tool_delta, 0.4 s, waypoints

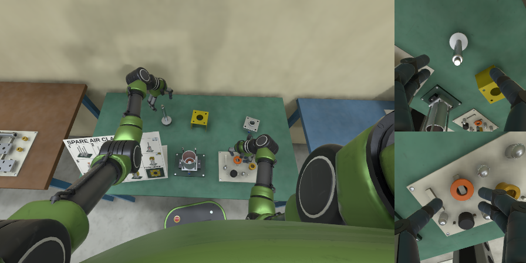R 222 928 315, 0 100 0, 92 0 -39, 52, tips 0 -35 146, 12 34 147, -12 34 147. L -184 792 569, 0 100 0, 77 0 64, 88, tips 0 53 145, 12 -52 147, -12 -52 147. Base. Camera 1001, 0 89 45, 100 0 0

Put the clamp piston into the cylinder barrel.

R500500500500500500501t500500500i500500500m500500500 L501499507500500500494t500495500i500504500m500504500 B500500500
